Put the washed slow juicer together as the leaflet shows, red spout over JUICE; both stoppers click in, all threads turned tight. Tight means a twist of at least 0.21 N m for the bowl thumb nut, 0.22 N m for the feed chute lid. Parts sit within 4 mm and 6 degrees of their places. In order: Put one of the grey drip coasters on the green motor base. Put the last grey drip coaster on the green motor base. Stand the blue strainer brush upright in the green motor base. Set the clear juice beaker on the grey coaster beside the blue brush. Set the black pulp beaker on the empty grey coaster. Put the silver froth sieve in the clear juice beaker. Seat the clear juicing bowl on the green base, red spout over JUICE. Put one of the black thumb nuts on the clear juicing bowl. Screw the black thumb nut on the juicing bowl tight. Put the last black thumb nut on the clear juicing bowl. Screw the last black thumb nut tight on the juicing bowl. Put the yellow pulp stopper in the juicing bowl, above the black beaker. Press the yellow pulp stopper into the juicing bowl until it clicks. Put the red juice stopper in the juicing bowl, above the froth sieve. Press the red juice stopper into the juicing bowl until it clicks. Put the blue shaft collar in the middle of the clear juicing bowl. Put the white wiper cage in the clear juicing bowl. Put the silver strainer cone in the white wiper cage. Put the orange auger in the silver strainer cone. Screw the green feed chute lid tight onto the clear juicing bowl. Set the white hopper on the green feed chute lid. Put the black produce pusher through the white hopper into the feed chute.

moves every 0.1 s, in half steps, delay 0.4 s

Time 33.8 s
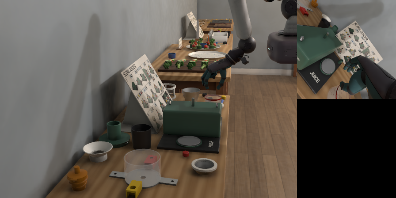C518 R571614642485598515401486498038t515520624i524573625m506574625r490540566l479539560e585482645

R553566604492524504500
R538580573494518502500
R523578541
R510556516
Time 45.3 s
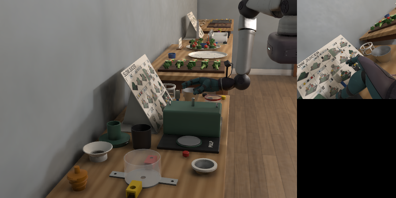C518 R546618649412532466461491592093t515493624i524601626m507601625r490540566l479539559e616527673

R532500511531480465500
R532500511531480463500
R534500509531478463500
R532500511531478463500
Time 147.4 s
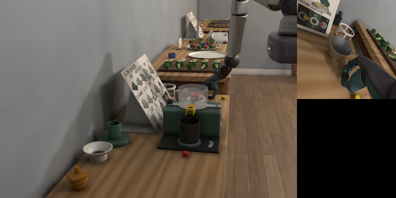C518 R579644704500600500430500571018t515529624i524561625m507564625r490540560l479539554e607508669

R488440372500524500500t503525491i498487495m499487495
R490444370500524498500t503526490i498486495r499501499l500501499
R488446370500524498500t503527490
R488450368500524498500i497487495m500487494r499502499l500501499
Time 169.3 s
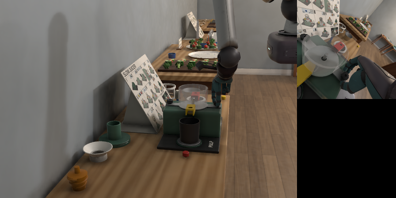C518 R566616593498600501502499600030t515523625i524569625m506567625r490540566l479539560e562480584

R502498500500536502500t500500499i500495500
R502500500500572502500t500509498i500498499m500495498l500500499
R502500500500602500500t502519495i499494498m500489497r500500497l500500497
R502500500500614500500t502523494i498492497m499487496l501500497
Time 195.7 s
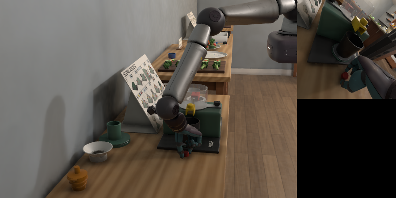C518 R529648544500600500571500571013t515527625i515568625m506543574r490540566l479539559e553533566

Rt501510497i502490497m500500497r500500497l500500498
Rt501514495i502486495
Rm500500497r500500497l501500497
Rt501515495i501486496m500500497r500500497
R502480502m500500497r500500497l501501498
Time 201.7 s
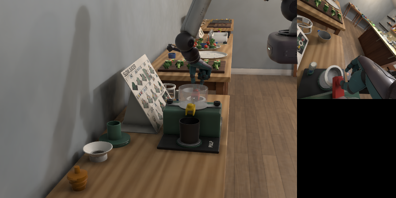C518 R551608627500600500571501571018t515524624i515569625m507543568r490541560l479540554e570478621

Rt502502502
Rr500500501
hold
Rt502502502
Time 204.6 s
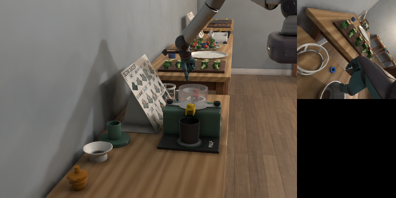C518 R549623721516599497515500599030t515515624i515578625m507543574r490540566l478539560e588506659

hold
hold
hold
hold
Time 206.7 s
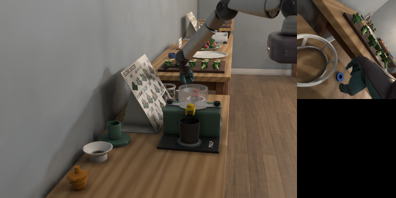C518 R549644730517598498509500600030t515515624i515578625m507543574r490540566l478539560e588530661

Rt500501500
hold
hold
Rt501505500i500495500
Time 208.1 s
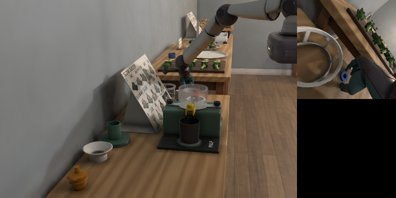C518 R549649730517599498509500600025t514518625i515572625m507543574r490540566l478539560e588536660

Rt501507499i500495500
Rt501508499i501494500
Rt501506499i501495499
Rt501509498i501492498m500500498r500500498l501501498
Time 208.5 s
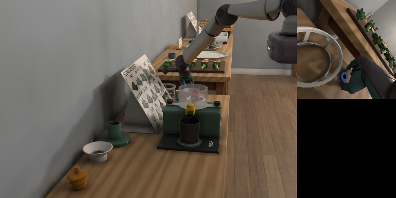C518 R549648730517599498509500600019t514521625i515568625m507543574r490540566l478539560e588536660

Rt502514497i502488496m500500497r500500497
Rl501500497
Ri502487496m500500497r500500497l501500497
R502484496m500500497r500500497
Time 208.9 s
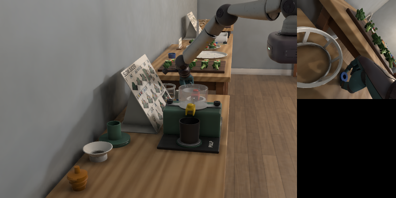C518 R549648730517599499509500600016t514523625i515566626m507543574r490540566l478539560e588536660

R502450496e496446504
R502410494t501512497i501489497m500500497r500500497l500500498e498402506
R502376488500498500500t501508498i501493498m500500497l500500498e498370502
R501366468500494500500t501507499i501494499m500500497r500501498e504354496
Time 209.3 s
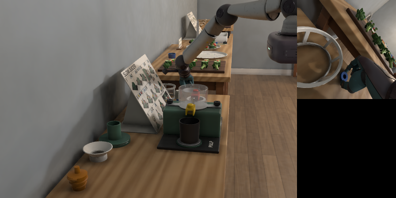C518 R549648730517599499509500600015t514525625i515565625m507544570r490540562l479539556e588536660

R500368444500490500500t501508499l500501499
R497382416500486500500t501509498i501492498
R497400394500480500500t501510498i501490498m500501499r499501499l500501499
R496414378500478500500t501511498i501489497l500501499
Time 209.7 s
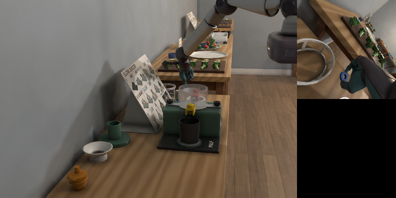C518 R549635729517599499508500600015t514524625i515565625m507544567r491540559l479540554e587524661

R496424370498476498500t501512498i501488497m500501498r499501498l500501498
R496428366498476498500t502513497i502487496
R496430366498476498500r500501498
R496432366500474500500r500501499
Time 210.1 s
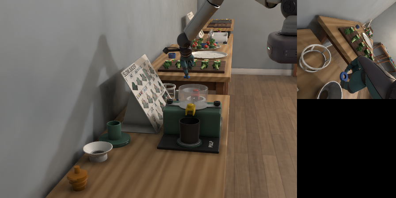C518 R548617716517599501500499600015t514525625i515566626m507544565r490541558l479541553e588499657

R494436364500474500500i502488497
R494442362498474500500
R494448360498474500500
R496456358498474500500
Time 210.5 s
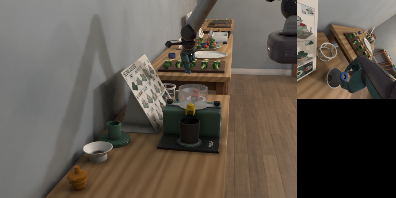C518 R547604693517599503484500599016t514524625i515565625m507545563r490542556l478542551e587477644

R496462356500472500500
R495472354500472500500t501510498i501491498
R495478354500472498500t501506499i500494499r500500501l500500501
R493488352500472498500m499500502r500500502
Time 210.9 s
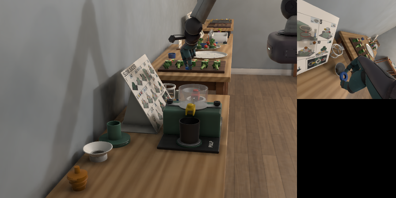C518 R546596673516599505472500596015t514525625i515565625m507545563r490543556l478542551e588468636

R493494352500472500500i501493498m499499503r500499502l501499502
R493502352498472500500r500499502
R495506352498472500500
R495508352498472500500e469508455
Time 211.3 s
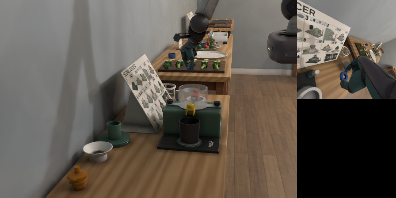C518 R544591650515599508457500590016t514525625i515566626m507545563r490543556l478542551e588461625

R495510352500472500500
R496520360500472500500
R496538372500474500500
R499560400500480500500
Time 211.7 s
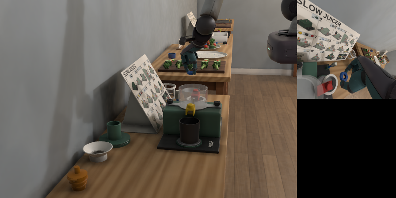C518 R543592626514599510444500583016t514524625i515566625m506544566r490541559l479541553e585459616

R500580438498488500500
R501574474
R502550494
R502522500
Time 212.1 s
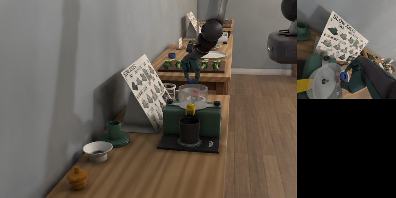C518 R542596604513598512432500573016t514524625i515566625m506544566r490541559l479541553e578462608

hold
hold
hold
R502500502
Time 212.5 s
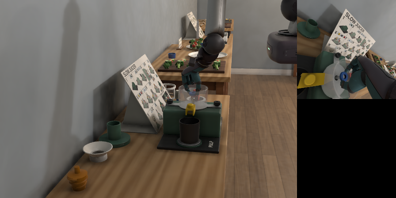C518 R541606599512599512429500571016t514524625i515566625m506544566r490541559l479541553e568472605

hold
R504500504
R504500506
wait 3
R502504504
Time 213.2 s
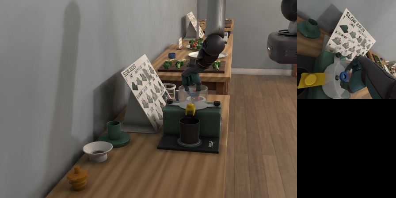C518 R541607599512599512429500571016t514524625i515566625m506544566r490541559l479541553e567473605

R500510504
R500518504
R500524502
R502532502
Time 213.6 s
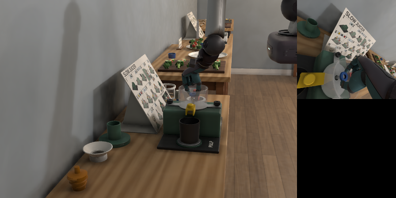C518 R542607599512599512429500571016t514524625i515566625m506544566r490541559l479541553e567473605

R502540502
R502538502
R502532502
R504520500
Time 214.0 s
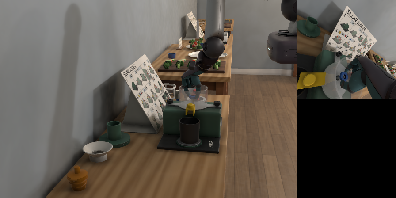C518 R541610600512599512429500571016t514524625i515566625m506544566r490541559l479541553e566476605

hold
hold
R502500502
hold
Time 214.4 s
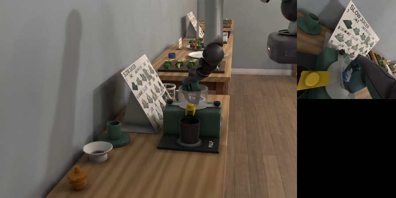C518 R541616600512599512429500571016t515524625i515566625m506544566r490541559l479541553e562481605

hold
Rt500504499i500497499
Rt500501500i500501500
Rt500498500i500502500
Rt500496500i500504500
Rt500494500i500507500m500500502r500500502l500500502
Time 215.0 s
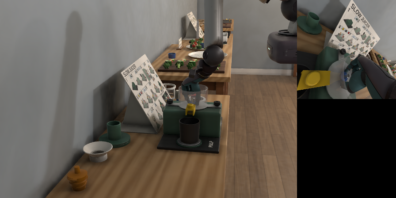C518 R542617600512599512429500571016t515524625i515566625m506544566r490541559l479541553e562483605

Rt501496500r500499504l500500503
Rt501499500m500500506r500499505
Ri500501500m500500506r500499505
R502486500r500500502l500500502e506490506
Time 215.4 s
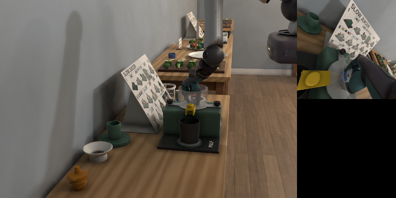C518 R542617600512599512429500571020t515521625i515569625m506544566r490541559l479541553e562483605

R502460500t500501500r500500502e522464507
R502432502m500500501e540438507
R502408502m500500501l500499501e558416502
R504400502e566412502
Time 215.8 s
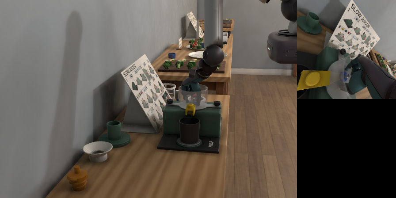C518 R542617600512599512429500571025t515519625i515574625m506544572r490540565l478541556e562483605

R502406502
R502430502l501500501
R502458502l501500501
hold
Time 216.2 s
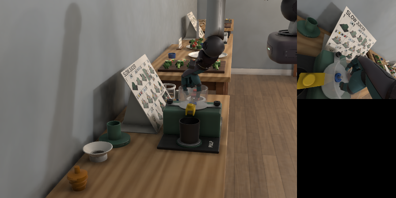C518 R541606600512599512429500571024t515520625i515574625m506544574r490540566l478540558e567475606

Rl500499501
hold
hold
hold
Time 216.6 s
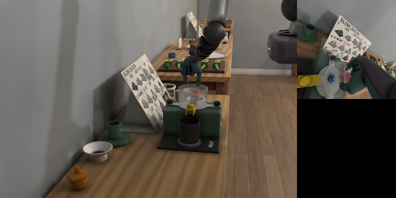C518 R542596600512599512429500571024t515520625i515574625m506544574r490540566l479540559e575464606

Rt499494501i500509500m500501505r500500501
Rt499475500i501527497m499512524r499502515l501499505
Rt498459493i501545488m498546540r497524541l499506528
Rt500454483i505542485m498577530r496566545l494540545
Rt499467482i503526487m499575509r497587522l490579524
Ri504514490r500568498l489576499
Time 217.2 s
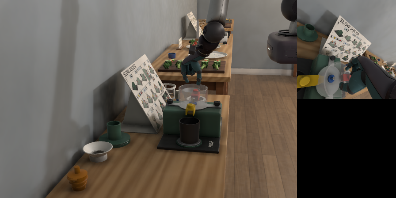C518 R541595600512599512429500571030t515517625i515579626m506544577r490540567l479539560e576463606

Rt501494494l495548480
Rt501498497r501509494l501516487
R502500506t502503503i500495505m500494505r500495505l504499501
R497500536t501511509i500488510m500488510r500489509l504492508
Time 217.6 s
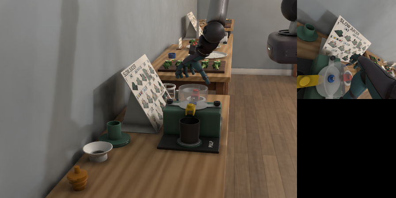C518 R541595600512599512429500571096t514468611i519625611m504621612r486612614l470594605e576463606

R490502572498500502500t500511509m500488510r500489509
R485504609498500504500t500510507i500495504m500495504r500495504l501497503
R482504631496500504500i500498502m500499501r500497503l501498501
R480506643496500506500t500504501i500495502m500497500
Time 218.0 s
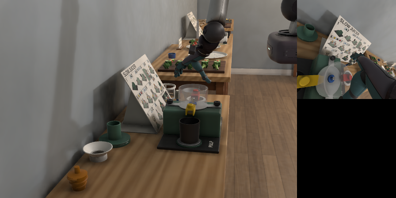C518 R541595600512599512429500571096t515466608i521627609m504627611r487627608l470620589e576463606

R481506647t500494496i500497502m500498501r500498501
R481508647498500506500t500499499e528512573
R481508647498500506500t500508504i500497502m500499501e526516573
R481512647496502506500t501527509i500487504m500493501e524522573
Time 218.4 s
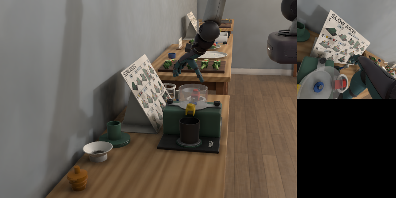C518 R538596616511599510429500571096t515477617i521619616m504619618r487618615l472614595e579463612

R481514647t500500501i500501500m500500501e522528569
R480520645496500504500t500492497e518536569
R480522645498500506500
R480528645498500506500i500502499
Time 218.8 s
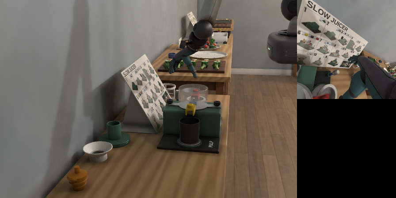C518 R535598640508599509429499571096t515480618i521614619m504616619r487617616l472613595e583464624

R480530643498500506500t500499499
R480534643498500506500
R480538641498500506500
R480542639498500506500
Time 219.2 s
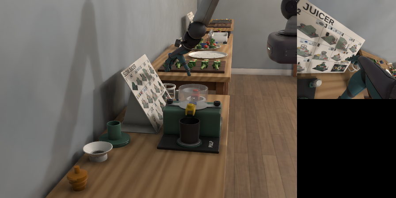C518 R531601663506600507429499571096t515478618i521616619m504616620r487617616l472613595e587469635

R480544639498500506500
R478546637496500506500
R480546637
R480546637498500504500
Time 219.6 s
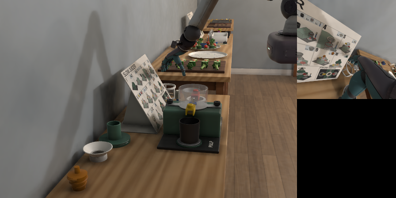C518 R527607686503600505429499571096t515478617i521616618m504617620r487617616l472613595e587478644

R480548631498500506500
R481556607e472624513
R486562574
R491548540
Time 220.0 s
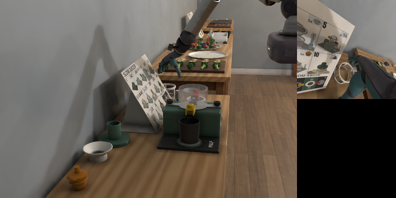C518 R524615708501600503430499571096t515478617i521616618m504617620r487617616l472613595e584492650

R495526516
hold
hold
hold
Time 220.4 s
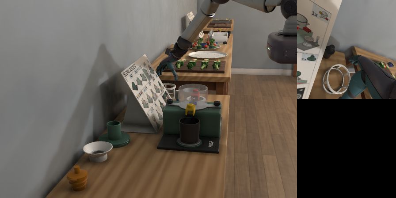C518 R521624725499600501429498571096t515478617i521616618m504617620r487617615l472613595e579511653

hold
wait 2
R502496496
hold
R502496496
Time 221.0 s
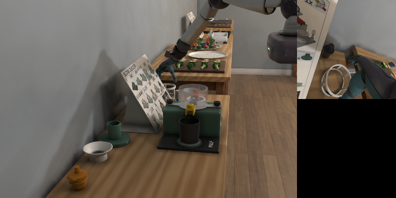C518 R521626727499600502430498571096t515478617i521616618m504617620r487617616l472613595e579516653

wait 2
R502516498
R502534498
R504548498
R502548498
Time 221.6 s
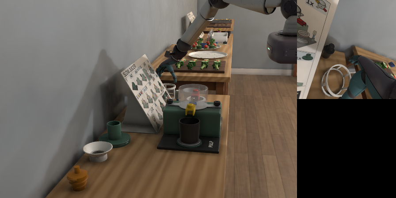C518 R521626726499600502430498571096t515478617i521616618m504617620r487617616l472613595e579516653

R502538498
R502526498
R502514498
R502506498
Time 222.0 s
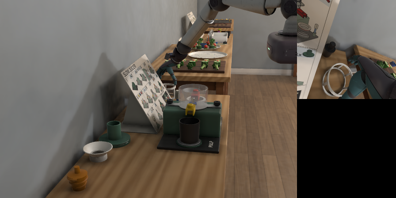C518 R521630726499600502430498571096t515478617i521616618m504617620r487617615l472613595e579519654

hold
hold
hold
Rt500504502i500495503m500494503r500496503l500496504
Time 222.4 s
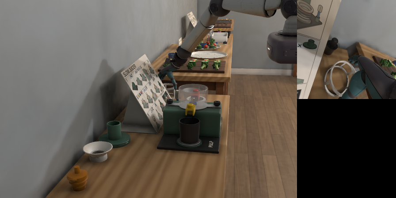C518 R521636726499600502430498571096t515478617i521616618m504617620r487617615l472613595e579525654

hold
Rt500504502i500494503m500494503r500495503l500494505
Rt500502502i500495503m500495503r500495503
Ri500495503m500495503r500495503l500492505
Rt500501501i500495503m500495502r500495502
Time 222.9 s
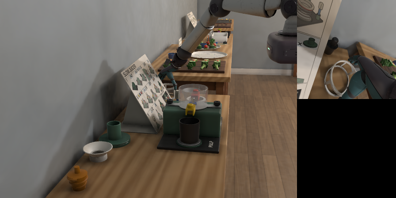C518 R521636726499600502430498571096t515479618i521615619m504616620r487616616l472613596e579525654

Rt500505502i500494502m500495500r500494501
Rt500501500i500499500m500495500r500495501
Rm500495500r500494500
Rt500504501m500499500l500498501
